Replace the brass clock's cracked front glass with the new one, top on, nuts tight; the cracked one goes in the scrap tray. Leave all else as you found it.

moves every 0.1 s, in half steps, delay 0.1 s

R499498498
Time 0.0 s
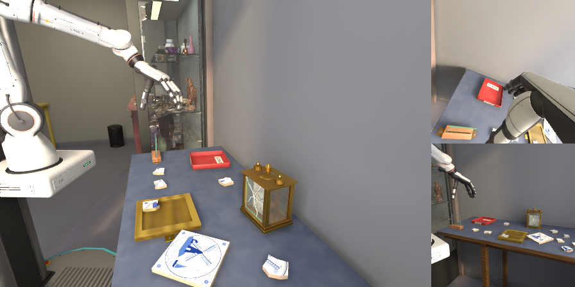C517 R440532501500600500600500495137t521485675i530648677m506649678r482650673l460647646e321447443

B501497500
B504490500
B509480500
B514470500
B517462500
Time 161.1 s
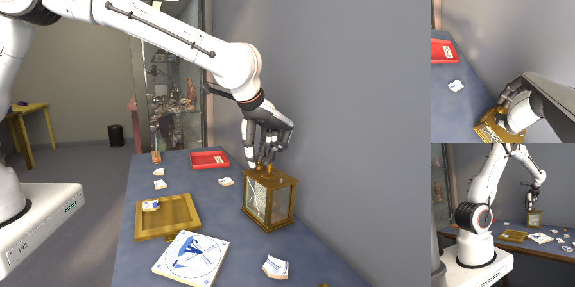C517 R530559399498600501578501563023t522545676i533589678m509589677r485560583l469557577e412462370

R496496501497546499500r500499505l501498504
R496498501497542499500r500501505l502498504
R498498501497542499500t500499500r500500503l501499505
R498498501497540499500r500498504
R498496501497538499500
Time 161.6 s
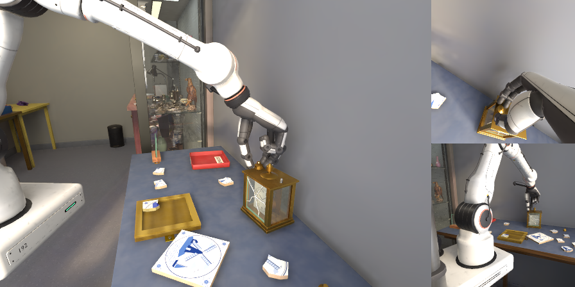C517 R530559400499600501598501520025t522543676i533590678m509589677r486558592l470555584e404457374

R498498501497538499500
R497498499497540499500
R497500499497542499500
R500498500496538499500
R500498500496530499500
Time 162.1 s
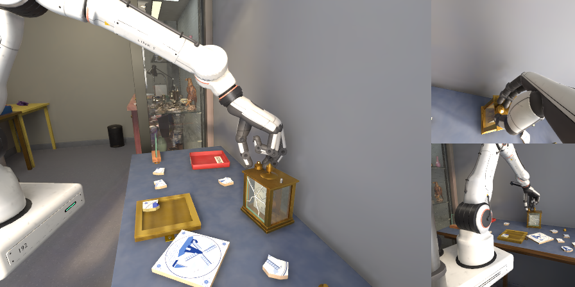C517 R530559400500600502599500486025t521543676i533590678m509589677r486557594l470555584e403457377

R499498498497518499500
hold
hold
hold
hold
R497498499500498500500t500501500i500498500m500499500
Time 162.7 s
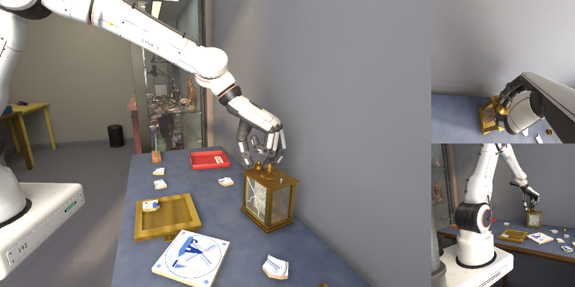C517 R530559400500600500597500475025t521543676i533590678m509589677r486557594l470555584e403458379

Rt500504500i500496500m500496500
R497498499500498500500i500496500
Ri500495500m500496500
Rt500503500i500495500m500496500
R497498499500496500500i500495500m500501500
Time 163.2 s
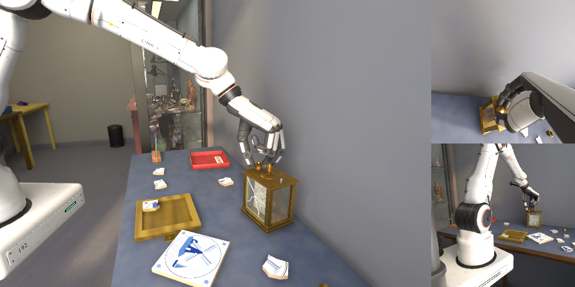C517 R530559400500600500597500476018t522547676i534585678m509586678r486557594l470555584e403458379

R497498499501486502500t499500500i500499500m499500500
R497500497501474502500t500504499i499499499m500498499r500501498l500500499
R497498497502466499500t501507498i499497498m500495498r500500496l501501496
R497498497502462499500t501508497i499496498r500500496
R497498497502460499500t500508498i499494499m500495499r500500496l501501496
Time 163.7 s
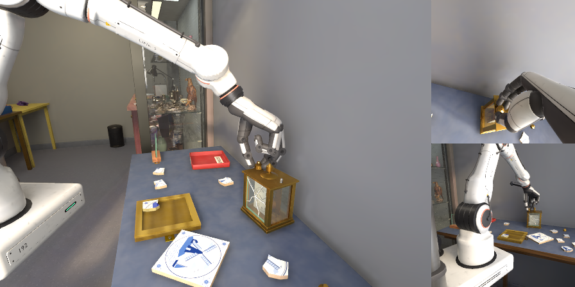C517 R530559400499600500600501501015t522549676i534584678m509585677r486557590l470556581e403457376

R497498499502460499500r500500496l501501496
R499496498502462499500r500501496
R499498498502460499500i499495498r500501496l500501497
R497498497503458501500r500501496l500501497
R497498497503456501500
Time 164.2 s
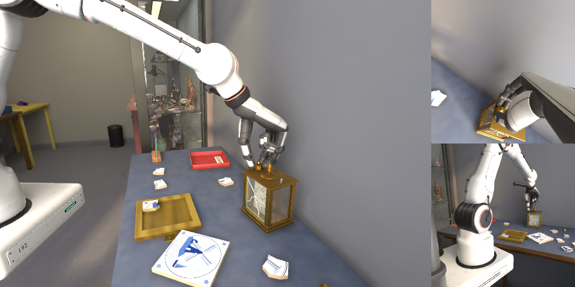C517 R530559400500600499594501534014t522548676i533583678m509584678r486558585l470557576e405458373

R499498498504454501500r500501496l500501497
R499498498504450499500
R499498498502442499500
R499498498503438501500r499502498l500501499
R499498498503436501500
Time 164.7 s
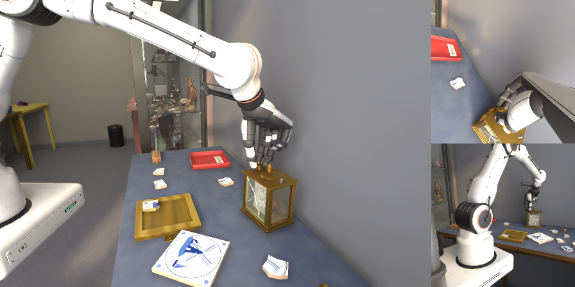C517 R531559400500600499566501575014t522548676i533583678m509584678r486559581l469559573e413462370

R499498498503440501500
R499498498503446501500
R497498499503456503500
R497498499501466504500
R497498499501480502500
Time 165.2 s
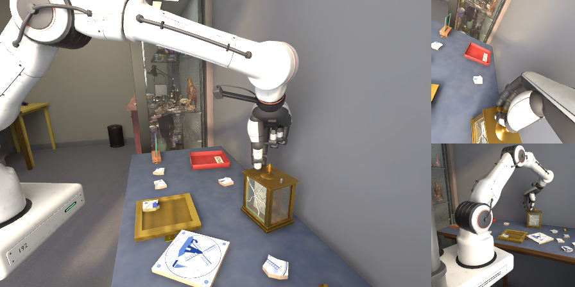C517 R531559399500600500523500597014t522548676i533583678m509584678r486560579l469560572e426474367

hold
hold
R497496499t499507498i500496499r500501500
R497496499500504500500t499503499i500498499m500499499
R497496499500514500500t500499500i500501500m500501500r500499500
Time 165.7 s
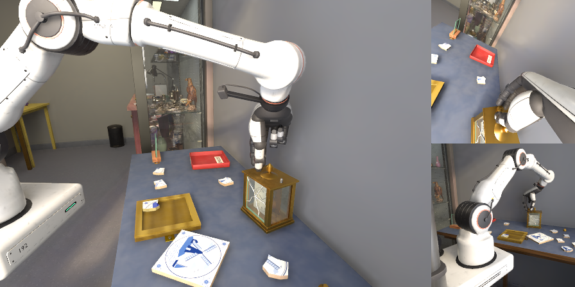C517 R531559399500600500517500598015t522548676i534583678m509584678r486560580l469560572e428477367

R497494499500526500500t500499500r500499500
R497494499500540500500t500498500i499502500m500502500
R497496499500552500500t500498500i500502500m500502500
R497498499499562498500t500497500i500504500m500503500
R496498499499566498500t500498500i500504500m500504500r500500501l500499501
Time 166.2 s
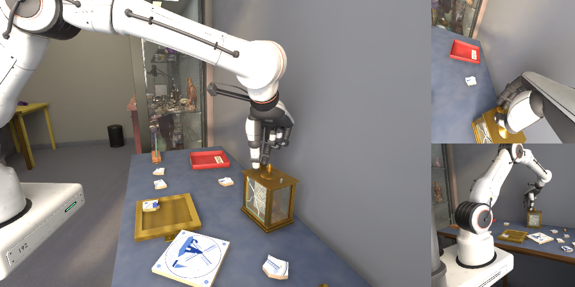C517 R531559399498600500550501587020t522545676i533586678m509587678r486560580l469560572e421469368

R496496501499564496500m500503500r500500505l501497504
R498496501497558497500r500499505l502496506
R498498501497554499500r500498510l501498507
R498498501497548499500
R496498499497544499500r500499506l500500503
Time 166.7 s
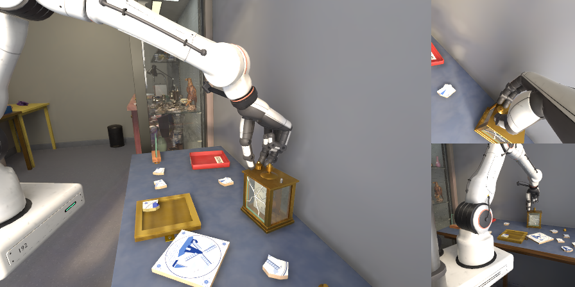C517 R531559400498600501589501546025t522544676i533589678m509590678r486558588l469556579e408460371

R496496499497542497500r500500503l501500502
R498498501497540499500r500500503l501500502
R498498501497538499500l501500503
R498500501497538499500
R498498501497540499500
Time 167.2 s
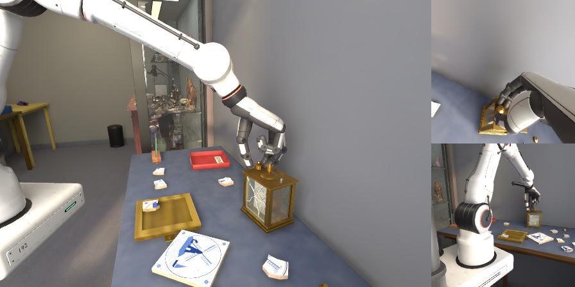C517 R530559400499600501600501509025t522543676i533589678m509590678r486557594l470556583e403457375

R498498501497542499500
R499498498497538499500
R499498498497530499500
R499498498497516499500
hold
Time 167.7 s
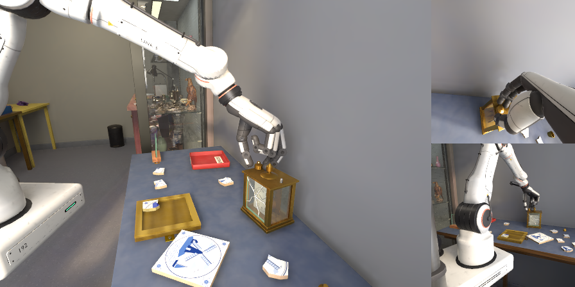C517 R530559400500600501597500475025t522543676i533589678m509590678r486557594l470556584e403458379

R497498499498500501500
hold
hold
Rt499501500i500498500m500497500
R497498499500498500500t499504500i500496500m500495500
Ri500496500m500495500
